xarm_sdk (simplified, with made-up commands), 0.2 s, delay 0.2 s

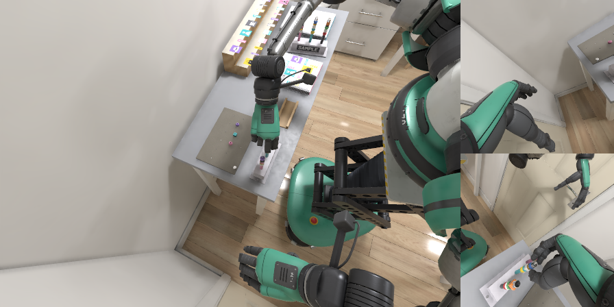R 404 31 963, 0 0 -100, -18 98 0, 17, tips 15 31 124, 24 63 125, 6 62 125, -10 39 65, -22 40 59. L 356 346 1017, 0 0 -100, -100 0 0, 96, tips 15 12 123, 21 -106 124, 4 -106 125, -13 -107 122, -28 -104 102. Base. Camera 405 320 1537, 17 -36 -92, -97 -22 -10
right.set_servo_cartesian([403.5, 30.7, 963.4, -180.0, -0.1, -169.9])
right.set_gripper_position(149)
right.move_thumb(14.7, 30.7, 124.0)
right.move_index(24.0, 62.6, 125.1)
right.move_middle(6.3, 62.5, 125.3)
right.move_ring(-9.8, 39.4, 65.2)
right.move_little(-21.9, 39.9, 58.6)
left.set_servo_cartesian([355.7, 346.4, 1017.2, -180.0, 0.1, -90.0])
left.set_gripper_position(850)
left.move_thumb(15.0, 12.0, 123.1)
left.move_index(21.1, -105.7, 124.2)
left.move_middle(4.0, -106.2, 125.3)
left.move_ring(-12.6, -106.9, 121.5)
left.move_little(-28.2, -104.4, 102.2)
base.move(0.0, 0.0, 0.0)

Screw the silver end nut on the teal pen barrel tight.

right.set_servo_cartesian([404.6, 32.4, 962.1, -179.8, 0.3, -117.4])
right.move_thumb(14.8, 31.1, 124.0)
right.move_index(24.1, 62.8, 125.1)
right.move_middle(6.2, 62.4, 125.4)
right.move_ring(-9.8, 40.4, 66.1)
right.move_little(-20.9, 39.0, 59.5)
left.set_servo_cartesian([355.5, 347.0, 1016.7, -180.0, 0.0, -90.0])
